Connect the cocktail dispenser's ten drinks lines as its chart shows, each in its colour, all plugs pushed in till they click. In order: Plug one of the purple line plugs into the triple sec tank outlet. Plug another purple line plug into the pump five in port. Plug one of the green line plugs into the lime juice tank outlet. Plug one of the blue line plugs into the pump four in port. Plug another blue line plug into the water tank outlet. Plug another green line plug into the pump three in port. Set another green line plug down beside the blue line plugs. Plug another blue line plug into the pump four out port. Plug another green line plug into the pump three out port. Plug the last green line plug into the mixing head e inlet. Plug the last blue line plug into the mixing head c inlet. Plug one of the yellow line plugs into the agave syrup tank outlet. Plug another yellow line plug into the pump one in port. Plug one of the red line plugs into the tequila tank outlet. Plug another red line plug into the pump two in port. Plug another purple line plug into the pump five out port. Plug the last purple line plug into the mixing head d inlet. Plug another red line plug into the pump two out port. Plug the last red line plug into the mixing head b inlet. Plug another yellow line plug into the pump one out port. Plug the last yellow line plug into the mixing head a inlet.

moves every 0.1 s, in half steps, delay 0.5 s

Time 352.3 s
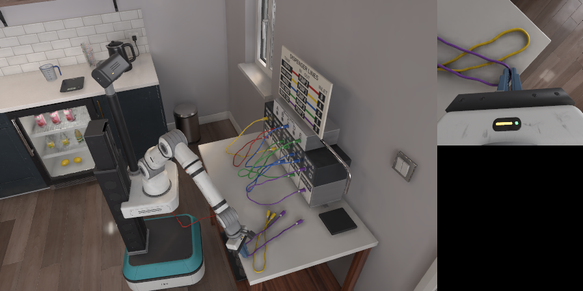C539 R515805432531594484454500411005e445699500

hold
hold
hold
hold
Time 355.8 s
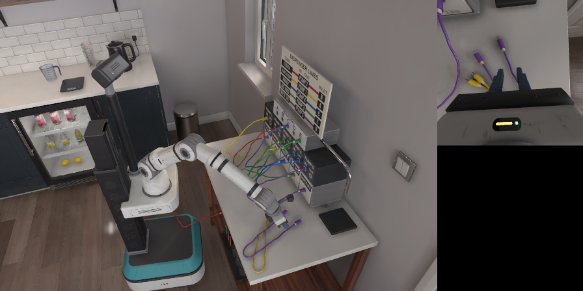C539 R563791464544589516534500406028e465712505

hold
hold
hold
R505526503501492498500
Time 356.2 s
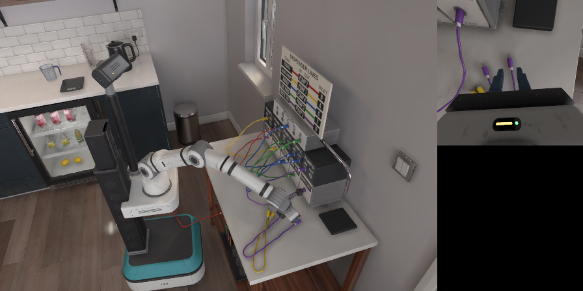C539 R573791470543587525549500413028e471720505

R513550505500484496500
R520564509502484497500
R523552513
R520540514
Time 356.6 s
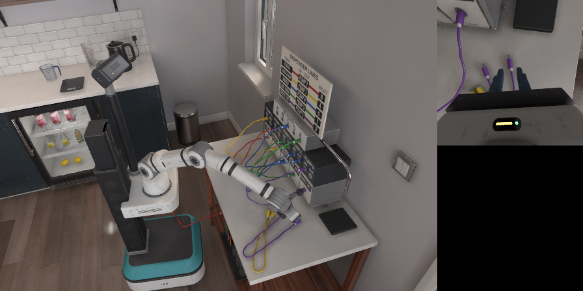C539 R573791470543587525550501413028e471720504

R516532512
R509518508
hold
hold
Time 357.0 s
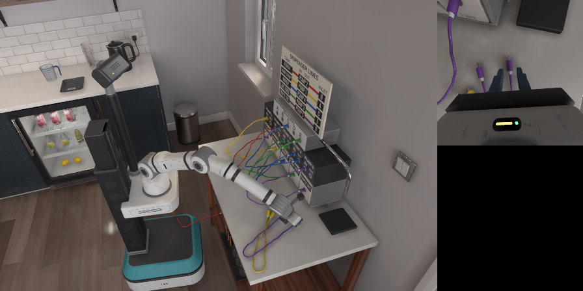C539 R576800472543585530557500418028e474726503

hold
hold
R500500500500500500472
hold
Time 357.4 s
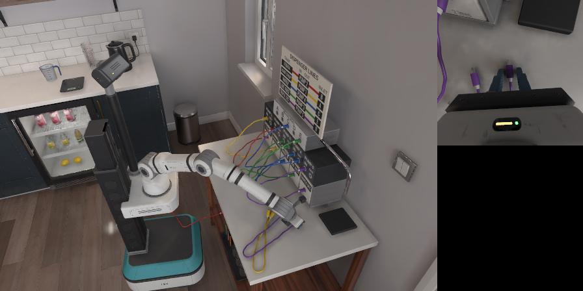C539 R579806474543585530557500418028e477731503

hold
hold
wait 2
R491482495
R478454485
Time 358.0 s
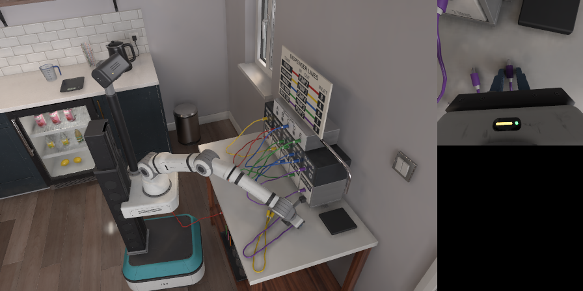C539 R579806474543585530557500418021e477731503

R470420480499504497500
R471400486503510495500
R478388494504516493500
R483382502506520490500
R487380506506524490500
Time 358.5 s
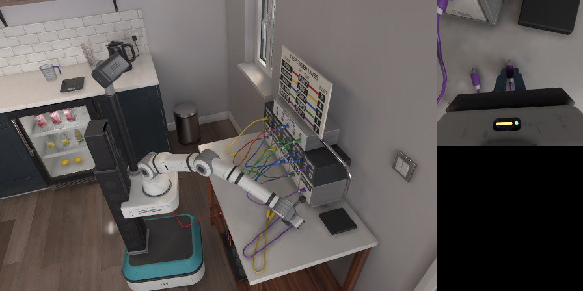C539 R579805473542585530557500418015e477731503

R487380506507524488500
R489382507507524488500
R487382506505524487500
R489380507505524487500
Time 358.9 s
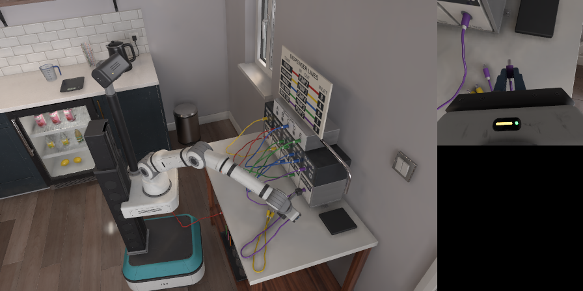C539 R573787470547584528552499415015e470718504

R487380506504524486500
R488380505504524486500
R487380506503524483500
R487380506503522483500
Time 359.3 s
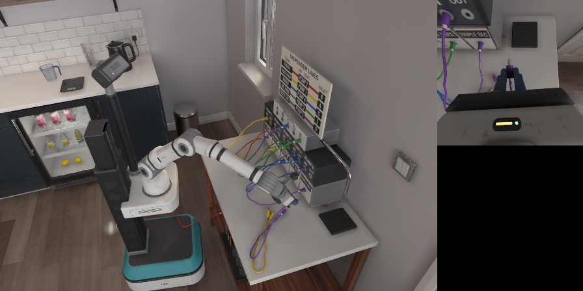C539 R571763472558578523537500407015e460704509

R484380507503522483500
R484380507501522482500
R484380507500522479500
R484380507500520479500
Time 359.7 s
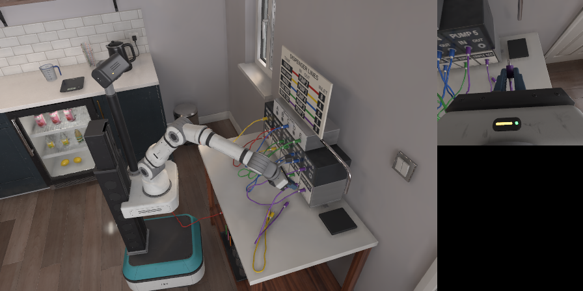C539 R568739473568571514521500402015e450694516

R484380504499520478500
R483380506499522478500
R479380509499522478500
R475378511499520478500
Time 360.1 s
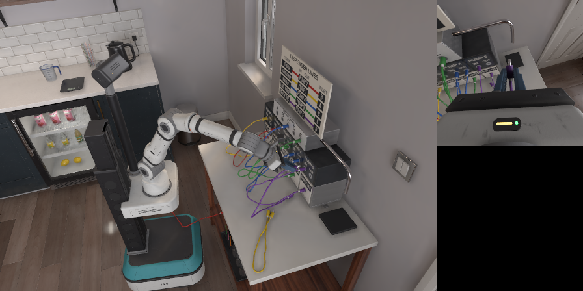C539 R565715474578563504505500400015e442687522

R472378512496520479500
R467378513496520479500
R462380518495520481500
R456382521494520483500
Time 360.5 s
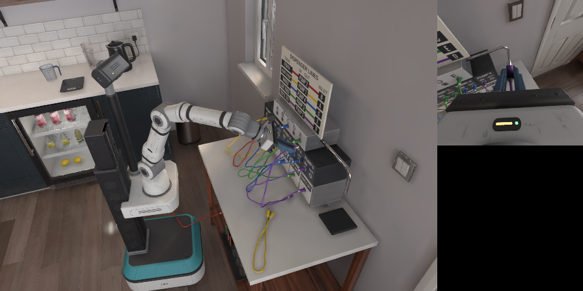C539 R562691476586550491490499400015e434682528

R451388525495518485500
R445396531497516489500
R441410535499514497500
R439428546502510504500
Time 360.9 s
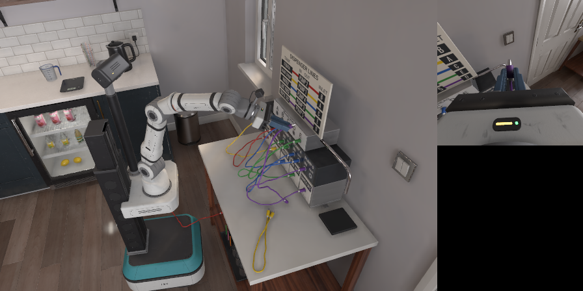C539 R557667478590537478476500403015e428679533

R437446554504504509500
R435464562505500515500
R433478568506496517500
R436490576507490520500
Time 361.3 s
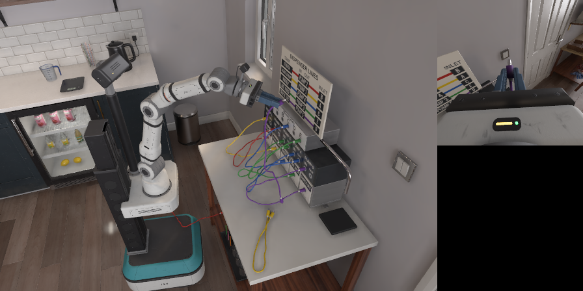C539 R547645483590527466464500407015e422677538

R438498584508486518500
R441502591506480517500
R443506599504478514500
R448510602503474511500
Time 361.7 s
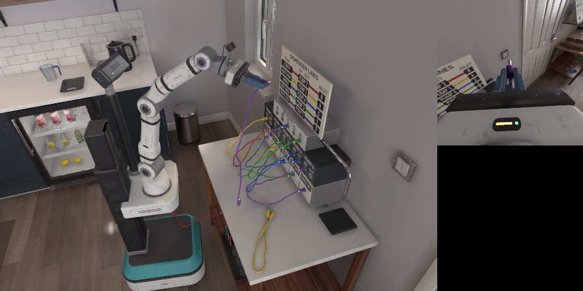C539 R534633493587533463460500408015e419675541

R454514605503472511500
R464518602503470511500
R475520596502470508500
R482522587500470507500
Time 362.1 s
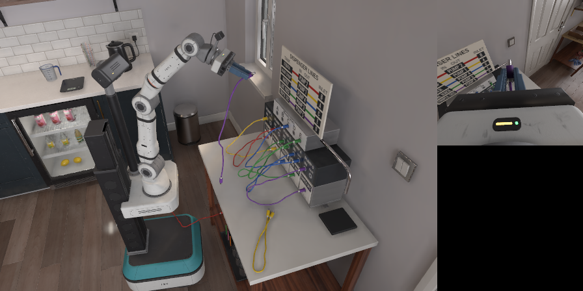C539 R522632510585544472468500405015e412674545

R488522576500470507500
R496536563499470509500
R504556549500474512500
R507574532501484510500
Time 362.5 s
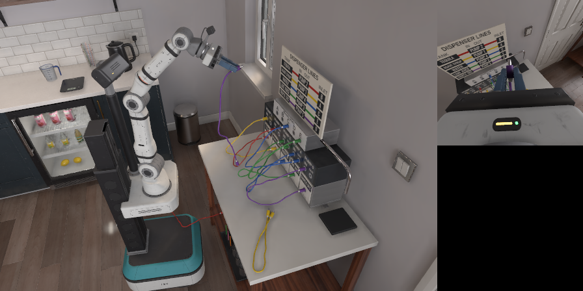C539 R513634531585551488486499401015e401673549

R513588517500500507500
R518592501499512506500
R522588490499516506500
R528584475499518506500
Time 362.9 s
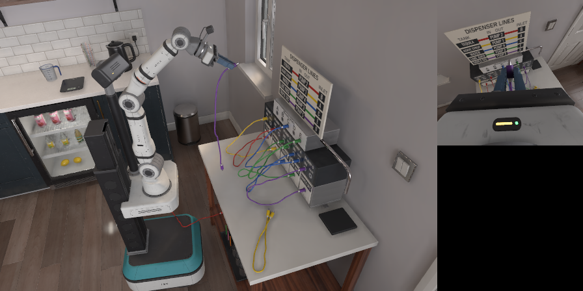C539 R510640546583555505506499400015e396673549

R532584461500518504500
R535584447500518504500
R539584437500516504500
R540584431501516505500
